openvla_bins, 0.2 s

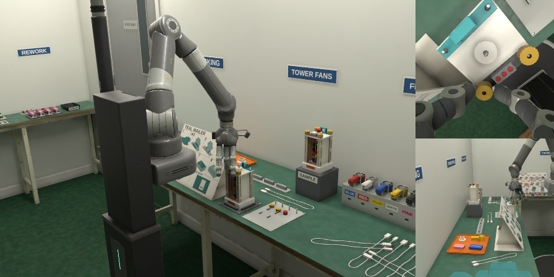R 89 116 1861, 4 95 31, -11 31 -94, 23, tips 0 -24 176, 30 107 170, 0 22 178, -30 111 168. Base. Camera 881, -4 -95 -31

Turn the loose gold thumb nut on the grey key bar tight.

128 128 128 128 127 128 39 128 127 128 128 134 124 128 128 128 128 132 124 128 128 128
